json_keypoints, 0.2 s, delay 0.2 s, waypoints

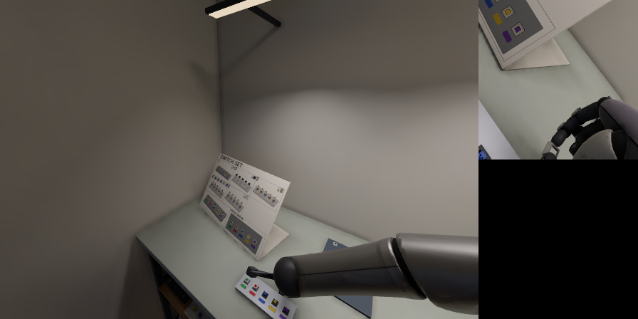R 488 -98 44, 3 6 -100, 91 -41 0, 5, tips 15 25 91, 16 48 92, 6 37 56, -8 35 49. Base. Camera 144 6 562, 93 7 -36, 7 -100 0
{"arm": {"points": [485.2, -105.3, 163.3, 477.0, -93.2, 43.5, 499.5, -103.3, 43.5], "thumb": [15.2, 25.4, 90.5], "index": [15.8, 48.2, 92.4], "middle": [5.7, 37.1, 55.8], "ring": [-8.4, 34.8, 49.4]}, "base": [0.0, 0.0, 0.000]}

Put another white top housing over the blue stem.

{"arm": {"points": [472.6, -54.5, 151.4, 468.8, -42.6, 31.6, 485.0, -54.3, 31.6], "thumb": [14.9, 27.8, 89.0], "index": [16.4, 43.7, 90.2], "middle": [5.7, 37.0, 56.4], "ring": [-8.4, 34.9, 49.4]}, "base": [0.0, 0.2, 0.000]}
